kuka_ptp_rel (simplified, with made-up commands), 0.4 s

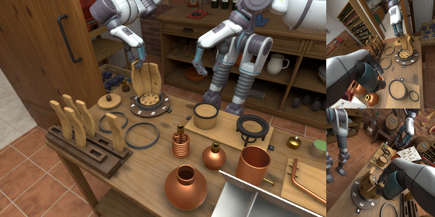R joints 48 36 -42 96 87 -91 -67, 587 -124 222, 1 0 -100, -34 94 0, 9, tips 21 42 153, 29 72 154, 6 72 154. L joints 38 68 -45 136 49 -63 33, 475 210 284, 0 0 -100, -87 50 0, 25, tips 21 -36 153, 30 -81 155, 6 -80 155. Torso joints 568. Base. Camera 996 644 654, -44 -63 -64, -79 61 -6

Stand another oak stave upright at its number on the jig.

R: PTP_REL {A1 -0.64, A2 0.12, A3 0.01, A4 0.12, A5 -0.52, A6 0.87, A7 -0.70}
R: GRIP(0.0)
L: GRIP(24.7)
